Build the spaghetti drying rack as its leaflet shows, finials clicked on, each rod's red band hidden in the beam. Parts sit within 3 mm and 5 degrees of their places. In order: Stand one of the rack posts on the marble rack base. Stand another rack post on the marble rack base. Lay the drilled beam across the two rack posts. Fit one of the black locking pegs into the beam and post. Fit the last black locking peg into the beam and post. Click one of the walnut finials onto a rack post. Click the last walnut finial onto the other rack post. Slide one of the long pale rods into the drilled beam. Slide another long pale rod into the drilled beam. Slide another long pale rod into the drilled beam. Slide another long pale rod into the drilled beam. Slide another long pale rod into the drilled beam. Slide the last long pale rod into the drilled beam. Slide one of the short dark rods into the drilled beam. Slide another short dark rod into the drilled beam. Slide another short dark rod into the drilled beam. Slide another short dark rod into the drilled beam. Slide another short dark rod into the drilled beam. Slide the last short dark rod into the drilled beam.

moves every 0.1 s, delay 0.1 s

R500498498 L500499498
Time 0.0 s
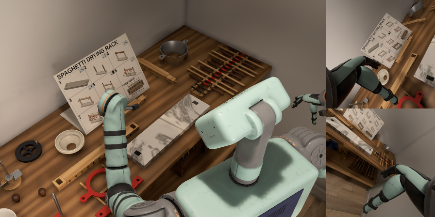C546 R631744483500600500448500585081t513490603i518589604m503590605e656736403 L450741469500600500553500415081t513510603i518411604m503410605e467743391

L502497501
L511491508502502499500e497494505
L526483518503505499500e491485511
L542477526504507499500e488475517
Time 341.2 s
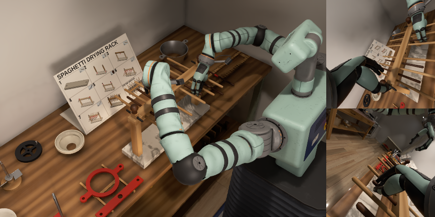C546 R534750518497599488439489421009t512532604i518554607m503553607e604728586 L489715475500600500534500406035t512484605i518437605m504437605e518700390

Rt500494500i500505499m500505499
Ri500502499m500502499
Rt500495500i500499499m500500499
Rm500498499
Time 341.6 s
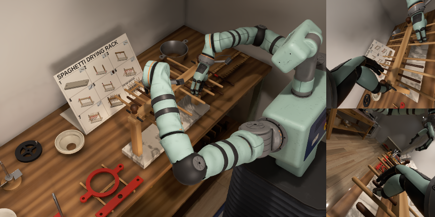C546 R534750518497599488439489421018t512526604i518557606m503556606e604728586 L489715475500600500534500406035t512484605i518437605m504437605e518700390

R501497500i500498500
R501489500t501499500
R502481501
R507480504
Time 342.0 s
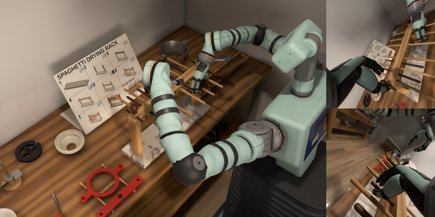C546 R534746519497599488439489421018t513525604i518555606m503555606e604725586 L489715475500600500534500406035t512484605i518437605m504437605e518700390

R512484510
R523488523i500499499
R533492534500501500500
R539498542501501500500
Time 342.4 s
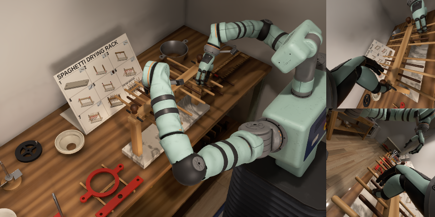C546 R543741528497599489439489422017t513524604i518554605m503555606e614723592 L488715475501600500534500406035t512484605i518437605m504437605e518700390

R540503547501501500500
R536510549
R531516549500500500500
R525523550501501500500
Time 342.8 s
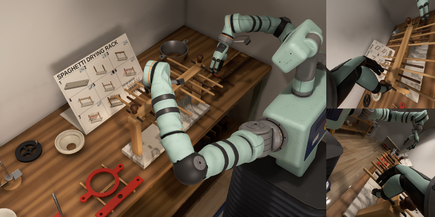C546 R558745549495599489438488422017t513524604i518554605m503555606e636727600 L489715475500600500534500406035t512484605i518437605m504437605e518700390

R519529550
R515533550501501500500
R512536550501501500500
R509536550501501500500
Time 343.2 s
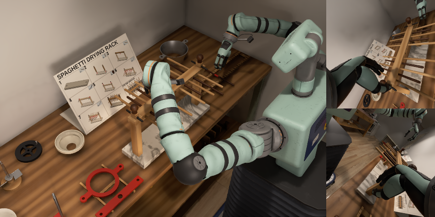C546 R564759571494599490437488423017t513524604i518554605m503555606e650734600 L489715475500600500534500406035t512484605i518437605m504437605e518700390

R508537550
R508538549502502500500
R508538548
R507539546
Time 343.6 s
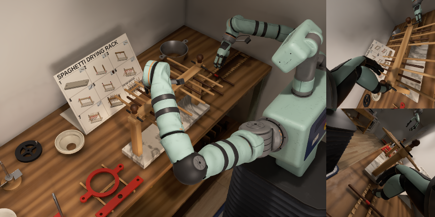C546 R567776592494599491435489425017t513524604i518554605m503555606e653742599 L489715475500600500534500406035t512484605i518437605m504437605e518700390

R506541542501501500500
R505541532502502501500
R504537523
R503528513
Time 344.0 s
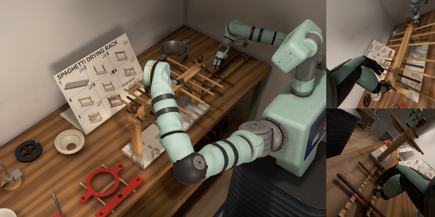C546 R568793607493599491434489425017t513524604i518554605m503555606e649749597 L489715475500600500534500406035t512484605i518437605m504437605e518700390

R502519506
R501510502
hold
R501499499
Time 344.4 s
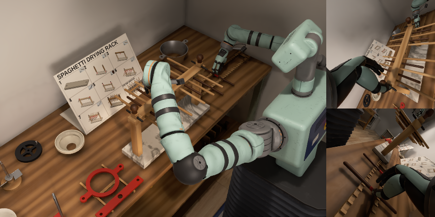C546 R568799609493599492434489425017t513524604i518554605m503555606e648752596 L489715475500600500534500406035t512484605i518437605m504437605e518700390

hold
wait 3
R500499498
hold
hold
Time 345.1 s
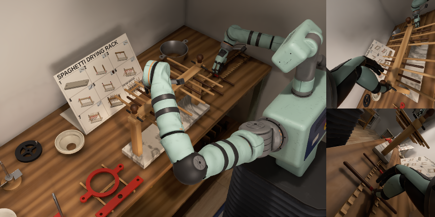C546 R568799609493599492434490425017t513524604i518554605m503555606e648752596 L489715475500600500534500406035t512484605i518437605m504437605e518700390

hold
R502505500500501500500
R502512500
R501513499
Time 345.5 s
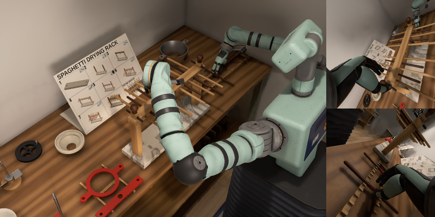C546 R569802609493599492433489426017t513524604i518554605m503555606e648754595 L489715475500600500534500406035t512484605i518437605m504437605e518700390

R501510499
R501505499
hold
hold
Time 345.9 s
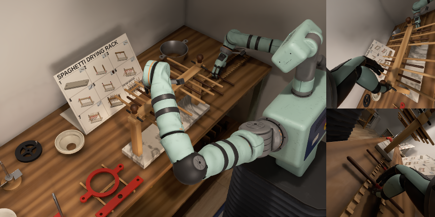C546 R569805609493599492434490426017t513524604i518554605m503555606e647755595 L489715475500600500534500406035t512484605i518437605m504437605e518700390

Rt500504500i500497500m500497500
hold
Rt500504500m500497500
Rt500505500i500497500m500497500
Rt500505500m500497500
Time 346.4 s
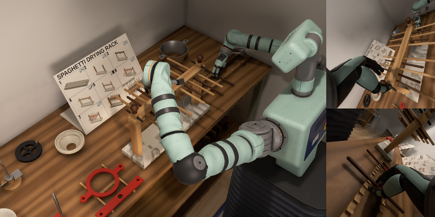C546 R569805609493599492434490426010t513528604i518551605m503551606e647755595 L489715475500600500534500406035t512484605i518437605m504437605e518700390

Rt501506499i500497500m500496500
Rt501507499
R501499500t500509498i500497500m501496499
Rm501495498
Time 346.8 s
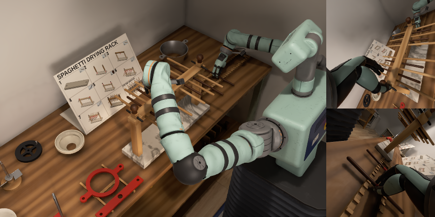C546 R569805609493599492434490426006t513531605i518550606m503550607e647755595 L489715475500600500534500406035t512484605i518437605m504437605e518700390

Rt499510497m501494497
Rt499510497i500497500
hold
R501498499
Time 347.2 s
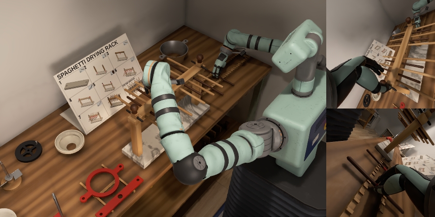C546 R569805609493599492434490426006t513532605i518550607m504550606e647755595 L489715475500600500534500406035t512484605i518437605m504437605e518700390

R501489499
R500479499
R499468495
R498460489
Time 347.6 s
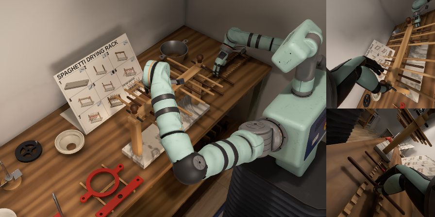C546 R568799609493599492433490426005t513532605i519551607m504550606e649751596 L489715475500600500534500406035t512484605i518437605m504437605e518700390

R496456482
R494454477
R493453474499500500500
R493454473
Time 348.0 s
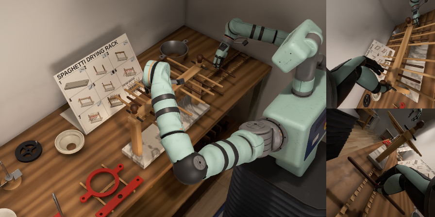C546 R566780600493600493433490426005t513532605i519551607m504550606e651743599 L489715475500600500534500406035t512484605i518437605m504437605e518700390

R492455471
R491456470
R490457469
R490457469e487477502
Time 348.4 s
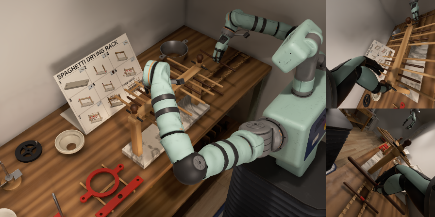C546 R562761588493600493433490426005t513532605i519551607m504550606e648734600 L489715475500600500534500406035t512484605i518437605m504437605e518700390

R490458468
R490458467499499500500
R489459467
R488460467
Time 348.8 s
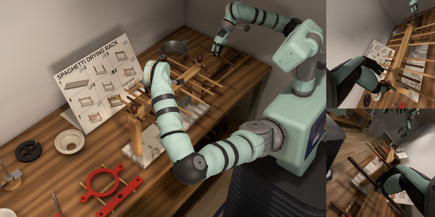C546 R558743574494600492434490426005t513532605i519551607m504550606e641724600 L489715475500600500534500406035t512484605i518437605m504437605e518700390

R488462465499499500500
R488463464
R487464463
R487466462
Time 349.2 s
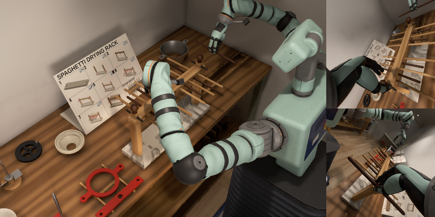C546 R552727558494600492434490425005t513532605i519551607m504550606e630714598 L489715475500600500534500406035t512484605i518437605m504437605e518700390

R487470461500499501500
R488474461
R489479462499499500500
R490486463
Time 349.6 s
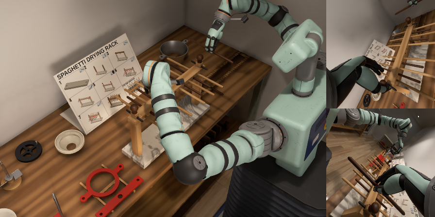C546 R546715541494600492435490424005t513532605i519551607m504550606e618706592 L489715475500600500534500406035t512484605i518437605m504437605e518700390

R491492465
R493498467
R494505468499499501500
R495511468
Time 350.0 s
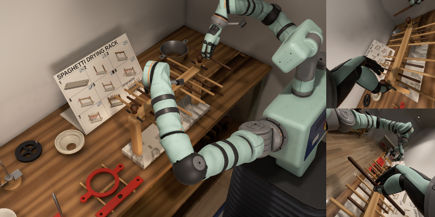C546 R542713527495600492435490424005t513532605i519551607m504550606e611703587 L489715475500600500534500406035t512484605i518437605m504437605e518700390

R495518468
R496525467
R498531468500499500500
R498537469
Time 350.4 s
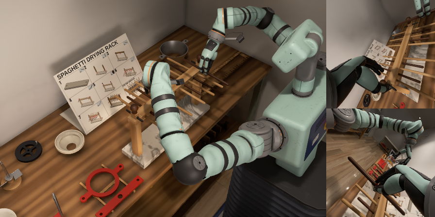C546 R539723511495599491436490424005t513533605i519551607m504550606e602707582 L489715475500600500534500406035t512484605i518437605m504437605e518700390

R499540472
R499540475
R499536481
R499529487
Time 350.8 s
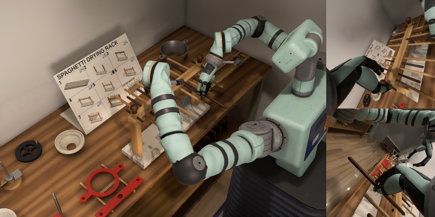C546 R538740499495600491437490423005t513533605i519551607m504550606e596716578 L489715475500600500534500406035t512484605i518437605m504437605e518700390

R499520493
R498513496
R499506499
hold
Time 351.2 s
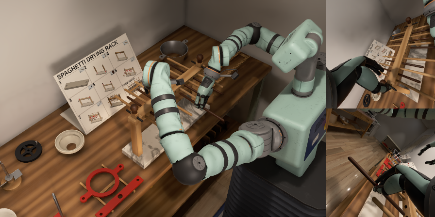C546 R536749496495599491437490423005t513533605i519551607m504550606e594720577 L489715475500600500534500406035t512484605i518437605m504437605e518700390

hold
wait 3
R502498501
hold
hold
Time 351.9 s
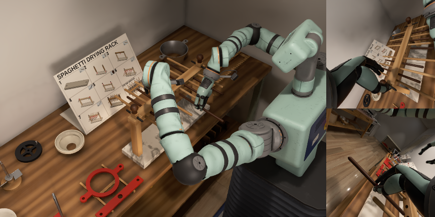C546 R536749496495599491437490423005t513533605i519551607m504550606e595720577 L489715475500600500534500406035t512484605i518437605m504437605e518700390

R502499500
hold
R500499502499499500500
R497499506499498500500
R496499506499497500500
R499499503
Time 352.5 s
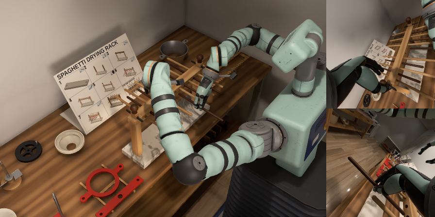C546 R535749498495599490438489422005t513533605i519551607m504550606e595722578 L489715475500600500534500406035t512484605i518437605m504437605e518700390

hold
hold
R499498503
R495497507
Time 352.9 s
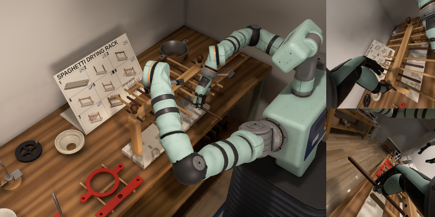C546 R535749498496599490439489421005t513533605i519551607m504550606e595722578 L489715475500600500534500406035t512484605i518437605m504437605e518700390

R494498507
R495498506
R496498505
R497498504
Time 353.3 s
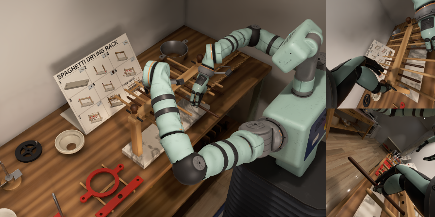C546 R532749501496599489439489421005t513533605i519551607m504550606e595722578 L489715475500600500534500406035t512484605i518437605m504437605e518700390

R499499502
R501499501
hold
hold
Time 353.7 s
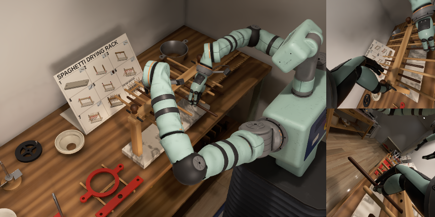C546 R531749502496599489439489421005t513533605i519551607m504550606e595723578 L489715475500600500534500406035t512484605i518437605m504437605e518700390

R496498504
R491498508501501500500
R489499511
R488499512
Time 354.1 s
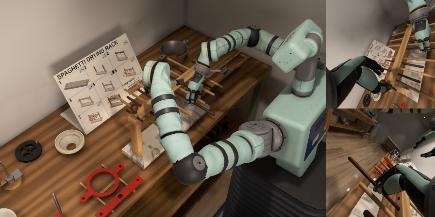C546 R527749505496599490439490422005t513533605i519551607m504550606e594723577 L489715475500600500534500406035t512484605i518437605m504437605e518700390

R490498510
R493498508
R497499504
R500499501
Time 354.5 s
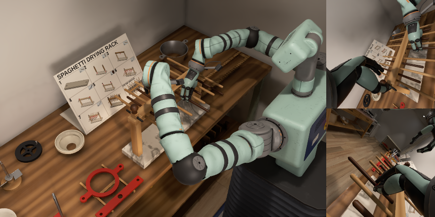C546 R523749508496599490439490422005t513533605i519551607m504550606e593723576 L489715475500600500534500406035t512484605i518437605m504437605e518700390

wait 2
Rt499502499i500498500m500497499
Rt499500500i500499500m500499500
Rt500499500i500501500m500501500
Rt500499500i500502500m500502500
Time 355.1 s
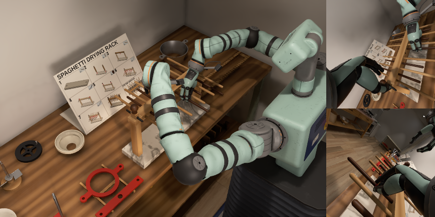C546 R523749508496599490439490422007t513531605i519551607m504550607e593723576 L489715475500600500534500406035t512484605i518437605m504437605e518700390

Rt500498500i500503500m500503500
Rt500497500i500504500m500503500
Rt500493499i499505499m500505499
Ri499502499m500502499
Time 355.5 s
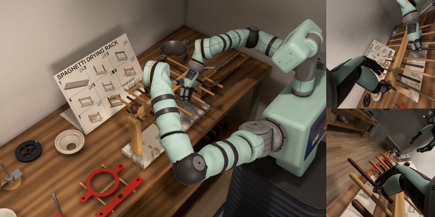C546 R523749508496599490439490422013t513529605i519554607m504553607e593723576 L489715475500600500534500406035t512484605i518437605m504437605e518700390

Rt500496500
Rt500499500i500499499
R505498497i500499499
R511498492m499499500
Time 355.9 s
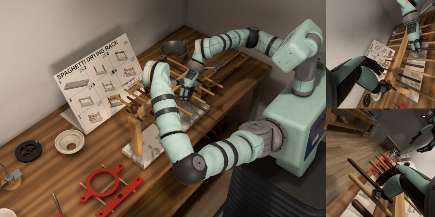C546 R523749508496599490439490422019t512524605i518555606m504555606e594723576 L489715475500600500534500406035t512484605i518437605m504437605e518700390

R519499485
R526499478
R528499477
R526500478
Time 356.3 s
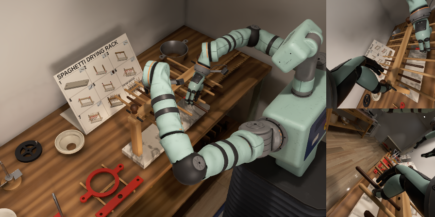C546 R531749501495599491438490422018t512524605i518555605m503554606e595721578 L489715475500600500534500406035t512484605i518437605m504437605e518700390

R521502482
R515503488
R509502494
hold
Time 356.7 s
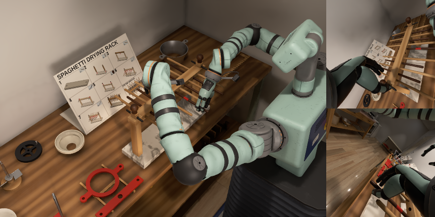C546 R539751494495599491438490422018t512524605i518555605m503554606e595721578 L489715475500600500534500406035t512484605i518437605m504437605e518700390

R502499500
R502499500
hold
Rt500504500i501498500m500497500
hold
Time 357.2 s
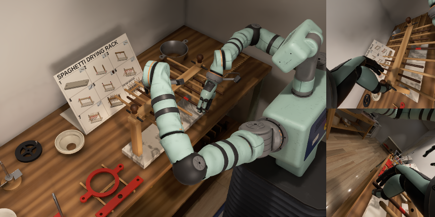C546 R540751494496599490439490422017t513525605i518554605m503554606e595721578 L489715475500600500534500406035t512484605i518437605m504437605e518700390

Rt500504500i500498500
Rt501505500i500498500m500497500
Rt501505499i500498500m500497500
Rt501506499i500498500m500497500
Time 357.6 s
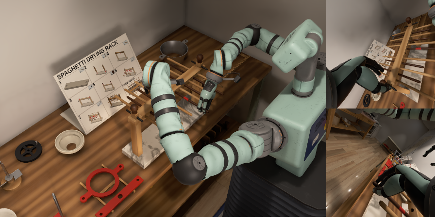C546 R540751494496599490439490422008t513530605i518552605m503550606e595721578 L489715475500600500534500406035t512484605i518437605m504437605e518700390

Rt501506499i500498500m500497500
Rt500506499m500496499
Rt500507498i499498500
Rt499508498
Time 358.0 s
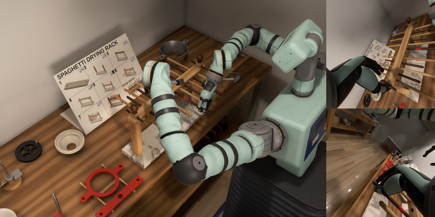C546 R540751494496599490439490422006t513532605i518552606m503550607e595721578 L489715475500600500534500406035t512484605i518437605m504437605e518700390

hold
Rt499508497
hold
R501497500499499499500
